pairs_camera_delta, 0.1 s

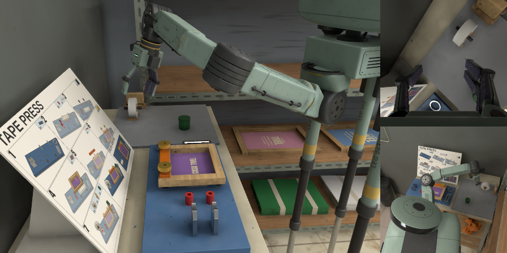R -175 -118 1019, -32 87 38, 67 -8 74, 92. Base. Camera 1311, 0 -91 -42

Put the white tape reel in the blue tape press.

position x=-7 y=-9 z=+15 rotation rx=+2.8 ry=-8.4 rz=-2.2 | base forward=+0 left=+0 turn_left=+0.0
